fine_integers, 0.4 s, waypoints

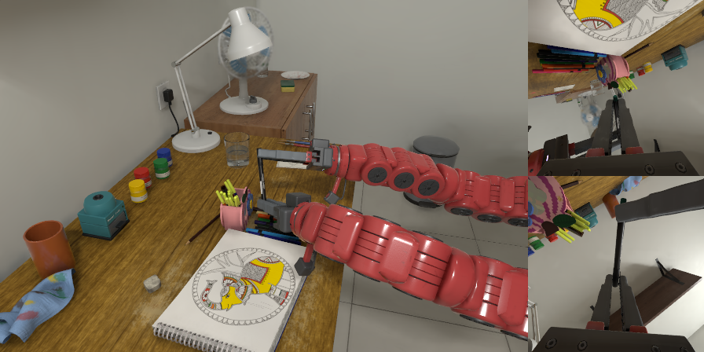R 790 -117 218, 96 26 11, -28 77 58, 12. L 768 -56 138, 68 -66 -32, 73 65 20, 9. Camera 595 562 578, 24 -83 -50, -96 -27 -2
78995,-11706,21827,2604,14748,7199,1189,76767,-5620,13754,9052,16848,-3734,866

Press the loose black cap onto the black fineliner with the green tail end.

79123,-12142,22471,2585,14914,7230,0,76861,-5941,14246,8996,16714,-3791,0
